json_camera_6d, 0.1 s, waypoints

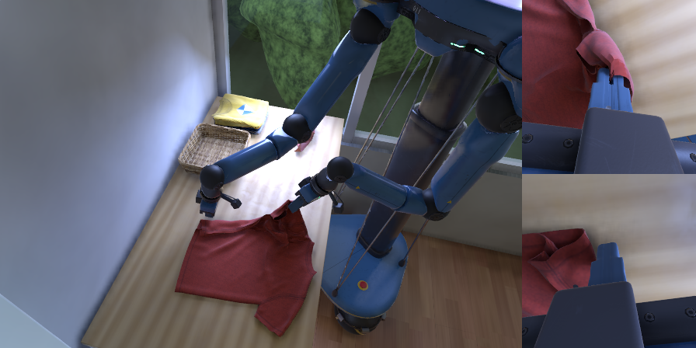R -178 137 1215, -16 57 81, 16 -79 59, 0. L 108 107 1138, -52 53 67, 66 -24 71, 2. Base. Camera 1036, 3 -66 -75
{"right": {"position": [-0.178, 0.137, 1.215], "rotation": [-0.975, -0.221, -0.032, 0.161, -0.793, 0.587], "gripper": 0.000}, "left": {"position": [0.108, 0.107, 1.138], "rotation": [-0.539, -0.810, 0.230, 0.664, -0.241, 0.707], "gripper": 0.002}, "base": [0.000, 0.000, 0.000]}

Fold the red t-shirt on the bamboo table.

{"right": {"position": [-0.178, 0.136, 1.215], "rotation": [-0.975, -0.221, -0.032, 0.161, -0.794, 0.587], "gripper": 0.000}, "left": {"position": [0.103, 0.135, 1.128], "rotation": [-0.532, -0.816, 0.228, 0.718, -0.292, 0.632], "gripper": 0.001}, "base": [0.000, 0.000, 0.000]}
